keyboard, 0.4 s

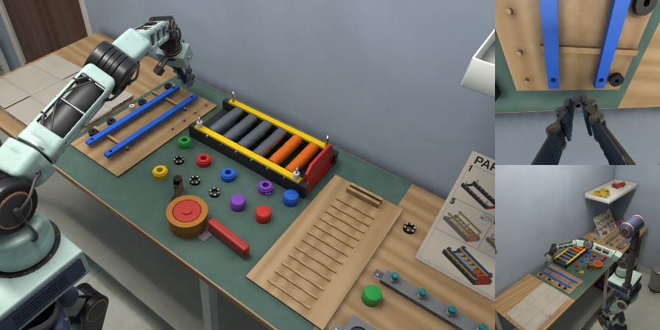R -194 847 1282, 14 90 42, -95 0 33, 16. Base. Camera 924, 2 70 71, 100 -2 0

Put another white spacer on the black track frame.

> d49 r61 s33 l1 x16
